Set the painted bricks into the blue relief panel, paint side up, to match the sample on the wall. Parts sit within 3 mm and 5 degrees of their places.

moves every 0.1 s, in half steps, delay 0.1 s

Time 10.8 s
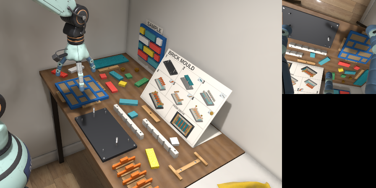C536 R452643471500600501464499593142t500418647i571541647m429541647e408534411

hold
B503502504
B511509514
B521518526
B530525537
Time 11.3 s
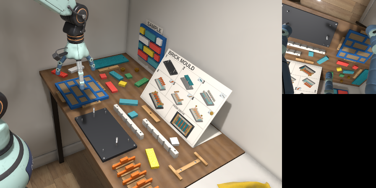C536 R451642478501600501460499592142t500418647i571541647m429541647e411534417

B535529543
B537531546
B534529543
B528525536
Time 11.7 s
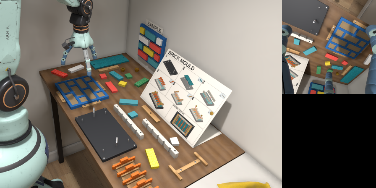C536 R451643504500600501448500586142t500418647i571541647m429541647e418534437

B520518526
B511509514
hold
hold
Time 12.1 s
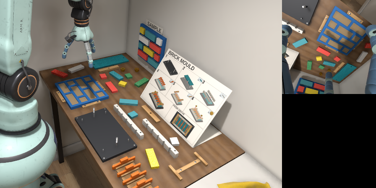C536 R449643513500600500444500583142t500418647i571541647m429541647e420534445

hold
hold
hold
hold
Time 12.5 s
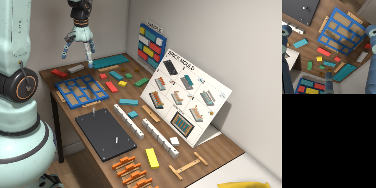C536 R449643512500600501444499583142t500418647i571541647m429541647e420534444

hold
hold
hold
R513504493500502500500t500507500i494497500m506497500
R527510485t500512500i490494500m510494500
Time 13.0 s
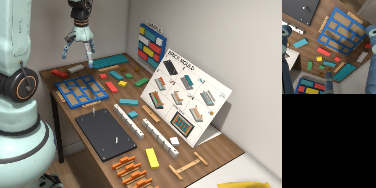C536 R449643512500600501444499583142t500418647i571541647m429541647e420534444

R540516478500504500500t500511500i490494500m510494500
R552520473501506499500t500509499i491495499m509495499
R563524467501506499500t500506500i491495500m509495500
R569526462501508499500t500505500i490495500m510495500
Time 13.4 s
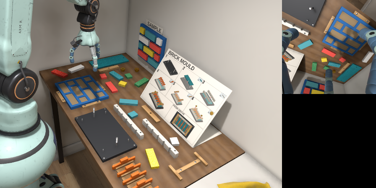C536 R459646507500600502447499585118t500432647i558533647m442533647e423535446

R572526462500508497500t500505500i490494500m510494500
R572528462500508497500t500507500i490494500m510494500
R572528462500508497500t500508500i490494500m510494500
R572528462500508497500t500508500i490494500m510494500
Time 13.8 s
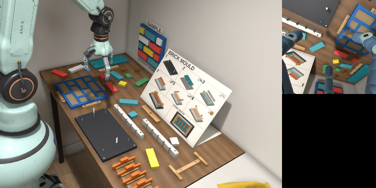C536 R475653499501600502452498588096t500440647i546527647m454527647e428537449

R573526461500508497500t500508500i490494500m510494500
R574526462500508497500t500508500i490494500m510494500
R570528463500506497500t500509500i489494500m511494500
R570528463502506496500t500511500i495497500m505497500
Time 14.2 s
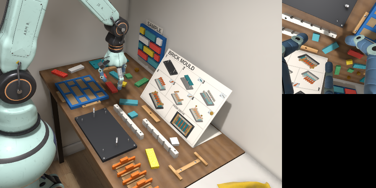C536 R491659491501600503457498590071t500450647i535520647m465520647e438540451

R572526462500508497500t500512500i495497500m505497500
R572526462500508497500t500512500i497498500m503498500
R572528462500508497500t500501499i496498499m504498499
R572528462500508497500t500503499i493496498m507496498
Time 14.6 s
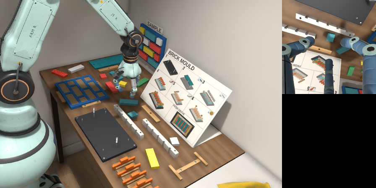C536 R507665482503600503462498593052t500464647i528516647m472516647e449545452

R572528462500508497500i498499499m502499499
R572528462500508497500t500507499i496498499m504498499
R572528462502508496500
R572526462503508497500t500499501i502501501m498501501
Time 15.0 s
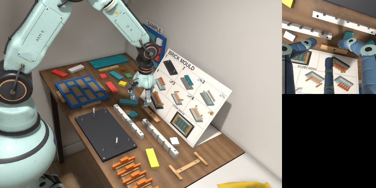C536 R523671474504600504468498595044t500467646i524514645m476514645e460551451

R572526462501508499500t500501500i499499500m501499500
R572528462500508497500t500500501i504502501m496502501
R570532463500506497500
R569536465500506497500
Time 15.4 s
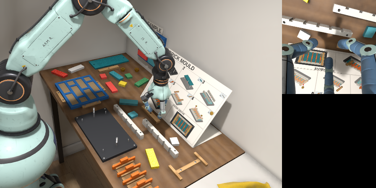C536 R539677466505600505473497596044t500468646i525514646m475514646e472560449

R564542466500508497500
R559548469500508497500
R546554476500508497500
R533554482502506496500
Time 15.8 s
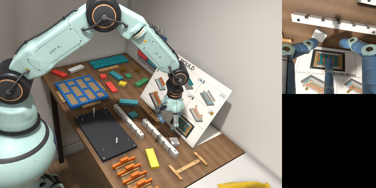C536 R553687459506600505479497598047t500468647i527516646m473516646e483572446

R519546491
R507536496501502499500
R503520500
R500506500
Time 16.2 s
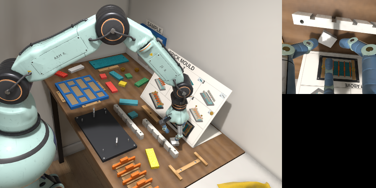C536 R557696457507600506481496598047t500468647i527516646m473516646e487578445

hold
hold
R507522502
R511546503
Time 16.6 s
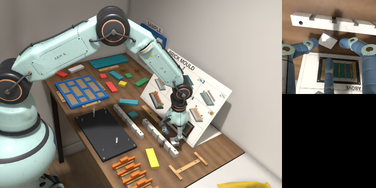C536 R557697457508600506481496598048t500468647i527516646m473516646e487579446

R507550502
R503538500
R500520500
hold
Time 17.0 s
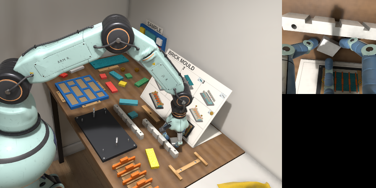C536 R558706457507600505481496598047t500468647i527516646m473516646e491585446

R500500500
Rt500506500i496498500m504498500
Rt500510500
Rt500505500i496498500m504498500
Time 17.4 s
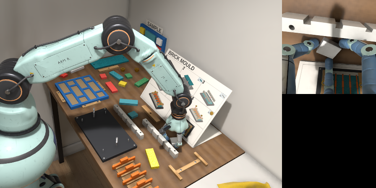C536 R558706457507600506481496598041t500473647i525515646m475514646e491585446

Rt500505500i496498500m504498500
Rt500501500i500499500m500499500
Rt500504498i496497498m504497498
R500498500t500504498i495497498m505497498
R500480500t500505498i494497498m506497498
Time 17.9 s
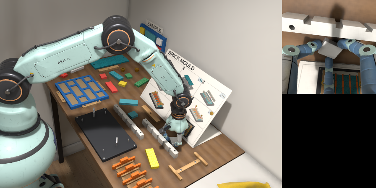C536 R558706457508600506481496598036t500476646i523513646m476513646e491585446

R499458501i495498499
R494434506t500501500i497500499m503499499
R484424512499498501500
R458440534499496501500t500501500
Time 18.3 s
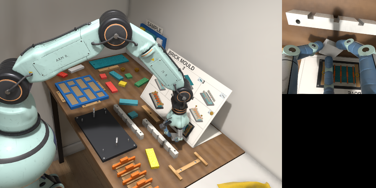C536 R557695458508600506481496598032t500478646i521512646m478512646e485576446

R434464555499494501500i497499499m504499499
R421482568497490503500
R418492570497490503500
R418498567500490503500m504498499
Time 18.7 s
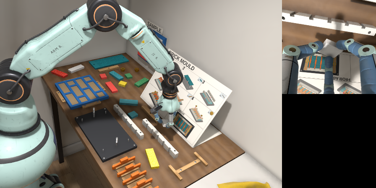C536 R542688470507600504475498597032t500479646i521512646m478512646e476566453

R419498566500490503500
R419498569497488503500
R418500570497488503500m504498498
R418500567500490503500
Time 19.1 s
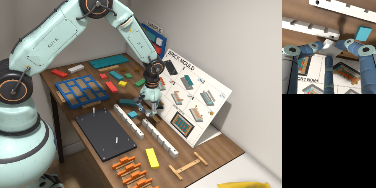C536 R524688485505600503467499595031t500479646i521512646m478512646e467560461

R418500567500490503500i496500499
R419500569498490504500
R421500568498490504500
R418500567500490503500
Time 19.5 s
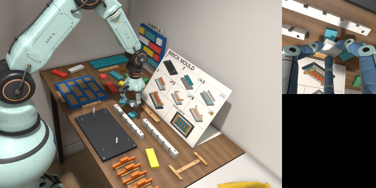C536 R506688500503600502460499592032t500479646i521513646m478512646e459557468

R419500566499488501500i497499500
R419500569499488501500
R419502569500490503500
R416504569498490504500m505499498
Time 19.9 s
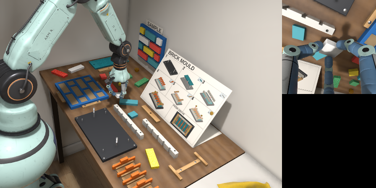C536 R487688515503600501453500588032t500479646i521512646m478512646e451556476

R421510565498490504500
R426524562500490503500
R438536554500490503500
R460542536
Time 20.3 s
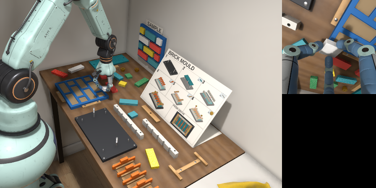C536 R470692529501600500446501584032t500479646i522512646m478512646e445560486

R480540517501496501500
R493524504
R499508501i496500498m504498498
R500500500
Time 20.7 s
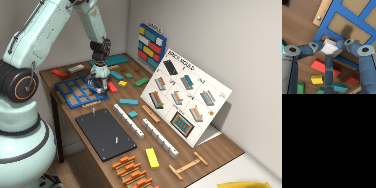C536 R466699533500600500444500583032t500479646i522512646m478512646e446563489

hold
R501500499501500499500i496500499m505498498
R503500494510502496500
R502502490521502493500
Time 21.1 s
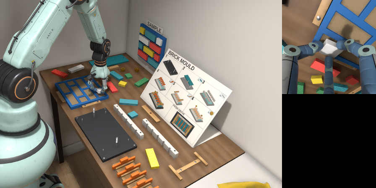C536 R466699532501600502444499583032t500479646i521513646m478512646e446563488

R502502487527502491500
R503500489526502489500
R503504492516502493500
R500510497
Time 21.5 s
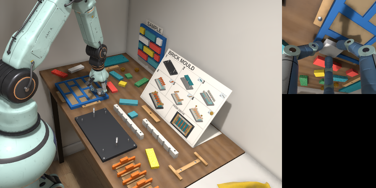C536 R467699530507598520445488583032t500479646i521513646m478512646e446560485

R500512500
R501510501
R500508500
R499508499t500501500i497500500m504499499
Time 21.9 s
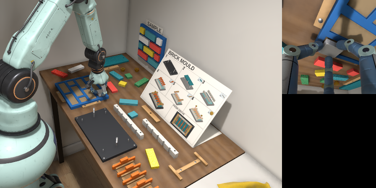C536 R467701530508598520445487583032t500479646i521513646m478512646e447561486

Rt500501500i499500500m501500500
Rt500499500i501500500m499500500
Rt500496500i503501500m497501500
Rt500494500i505502500m495503500
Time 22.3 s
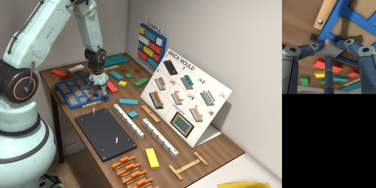C536 R467702530508598520445487583033t500479646i522513646m477512646e447561486

Rt500489501i506503500
Rt500488501i506503500
Rt500490501i505503500
Rt500498501i504502501m499501501
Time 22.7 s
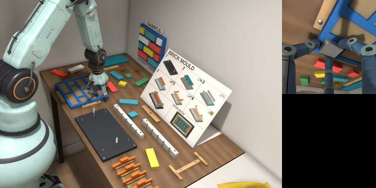C536 R467702530508598520445487583047t500467646i527516646m473515646e447561486

Rt500502500i504502501
Ri501500501
hold
hold
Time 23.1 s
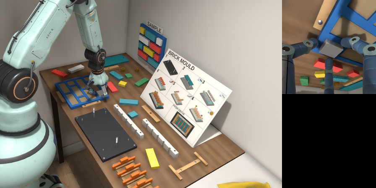C536 R467702530508598520445487583050t500468646i530517647m472516647e447561486

R501482501
R503462503t500494500i506503500m495503500
R504454510500504500500t500493500i504503500m494504500
R508458520497508503500i503502500
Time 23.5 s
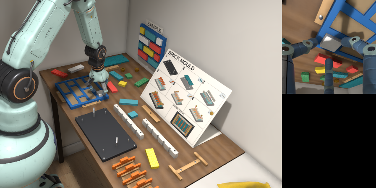C536 R467695531508598520446487583058t500463646i533519647m469518647e445557483

R515470533494518506500
R522482540491528505500
R522492543490532507500
R522498543490532507500
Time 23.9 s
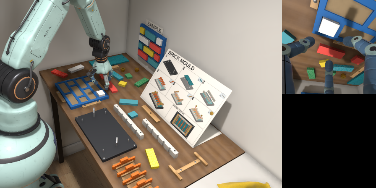C536 R471691539507599513463490592063t500461646i534519647m466520647e444559485

R522502543490532507500
R522502543490532507500
R519506543490532507500
R519514540490530507500
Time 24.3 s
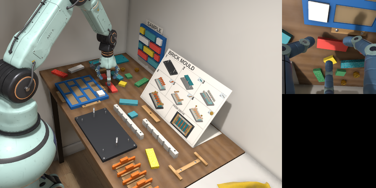C536 R476691548503600504487497599063t500461646i534519647m466520647e447566492

R516522531494522506500
R512526521497514503500
R505518511499508501500
hold
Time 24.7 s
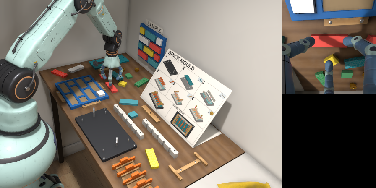C536 R478696553500600500500500600063t500461646i534519647m466520647e449574497

hold
hold
R494524497
R490548496
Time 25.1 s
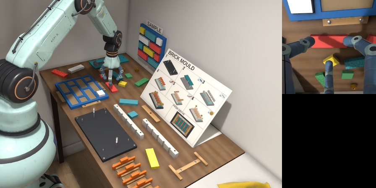C536 R477698553500600500500500600063t500461646i534519647m466520647e450575498

R494550497
R499540499
R500522500
hold
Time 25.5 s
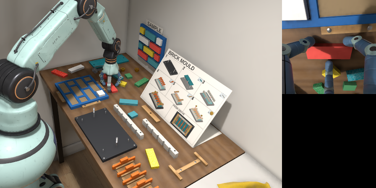C536 R477707553500600500500500600063t500461646i534519647m466520647e451580500

R500500500
Rt500506500i494497500m506497500
Rt500512500i489494500m511494500
Rt500512500m511494500
Rt500503500i496497499m504497499
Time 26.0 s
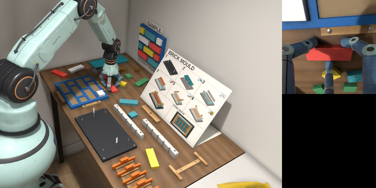C536 R477707553500600500500500600046t500470647i527515647m473516648e451580500

Rt500502499i495498498m506496498
Rm506496497
R500496500t500505498i493498498m508495497
R500482500t500505499i494499499
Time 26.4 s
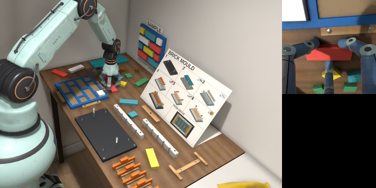C536 R477706553500600500500500600044t500470646i525514646m473516647e451580500

R499466499
R489450491
R476442481500498500500m508495498
R456454462500496500500
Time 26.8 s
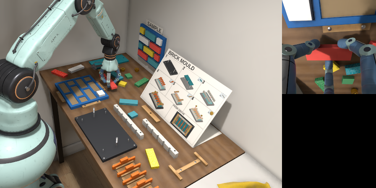C536 R474696551500600500499500600043t500471646i525513647m473516647e448572496

R439472448500496500500
R431488439500494500500
R431498439499494501500i494501499
R438508446499496501500
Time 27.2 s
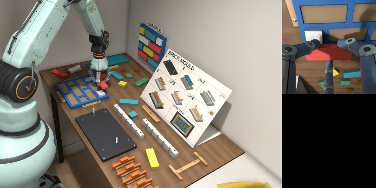C536 R460693538500600501495499600043t500472646i524513647m472516647e441561489

R446516452499496501500
R461524465499496501500i495497498
R478528480
R490518493
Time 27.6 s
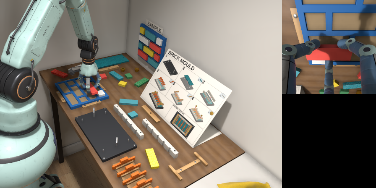C536 R451698530500600500493500600042t500472646i524512646m472516647e439560489

hold
R499500499
Ri495500499
R500502500
R499508501
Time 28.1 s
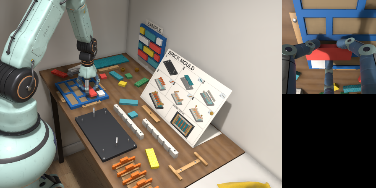C536 R451699530500600500493500600042t500472646i524512646m472516647e439560490

R499514501
R500516503
R501512501
R500508500
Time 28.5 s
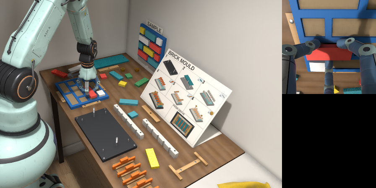C536 R451702530500600500493500600042t500472646i524512646m472516647e439562492

R500506500t500502499i496501499m506496498
R500504500t500501500i499500500m502499500
Rt500499500i501501500m499501500
Rt500497500i503502500m497502500
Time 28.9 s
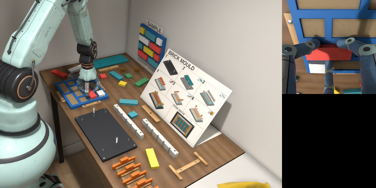C536 R451702530500600500493500600043t500471647i525512646m472516647e440563492

Rt500495500i504503500m495503500
Rt500493500i506506500m495503500
Rt500495500m495503500
Rt500498500i503503500
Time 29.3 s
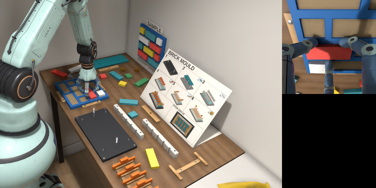C536 R451703530500600500493500600055t500464647i530517646m469518647e440563492

Ri501501500
hold
hold
R500480500
R504460499
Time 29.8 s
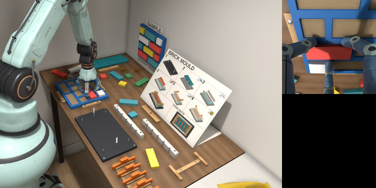C536 R451701530500600500493500600057t500464646i531518646m467519647e439562491

R524452485t500504499i495498499m505497499
R550454471500498500500t500501500i499500500m504498500
R572468459t500503499i496498499m504498499
R586484451500498500500t500499500i501501500m501500500
